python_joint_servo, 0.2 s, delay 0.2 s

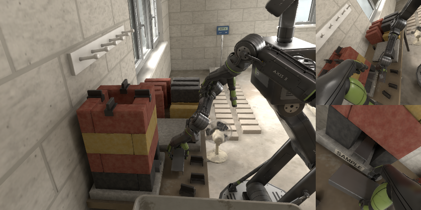R joints 54 -8 -86 62 17 -77 88, 503 120 62, -1 2 -100, 99 -15 -1, 50, tips 15 15 124, 24 80 126, 6 80 125, -10 41 57, -22 41 52. L joints 92 84 -59 117 117 -82 -16, 355 300 456, 0 -1 -100, -57 82 -1, 96, tips 15 12 123, 21 -106 124, 4 -106 125, -13 -107 122, -28 -104 102. Torso joints 457. Base. Camera 537 1053 813, 5 -90 -44, -100 -2 -7
right.servo_j([0.940, -0.147, -1.494, 1.083, 0.297, -1.342, 1.530])
right.gripper.move(0.050)
right.move_thumb(0.015, 0.015, 0.124)
right.move_index(0.024, 0.080, 0.126)
right.move_middle(0.006, 0.080, 0.125)
right.move_ring(-0.010, 0.041, 0.057)
right.move_little(-0.022, 0.041, 0.052)
left.servo_j([1.601, 1.464, -1.031, 2.044, 2.046, -1.438, -0.274])
left.gripper.move(0.096)
left.move_thumb(0.015, 0.012, 0.123)
left.move_index(0.021, -0.106, 0.124)
left.move_middle(0.004, -0.106, 0.125)
left.move_ring(-0.013, -0.107, 0.122)
left.move_little(-0.028, -0.104, 0.102)
torso.move(0.457)
base.move(0.000, 0.000, 0.000)

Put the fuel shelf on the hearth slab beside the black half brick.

right.servo_j([1.006, -0.093, -1.466, 1.233, 0.356, -1.414, 1.484])
right.gripper.move(0.035)
right.move_thumb(0.017, 0.046, 0.117)
right.move_index(0.022, 0.063, 0.123)
right.move_middle(0.005, 0.064, 0.121)
right.move_ring(-0.010, 0.043, 0.056)
right.move_little(-0.022, 0.042, 0.051)
left.servo_j([1.600, 1.464, -1.031, 2.046, 2.045, -1.437, -0.273])
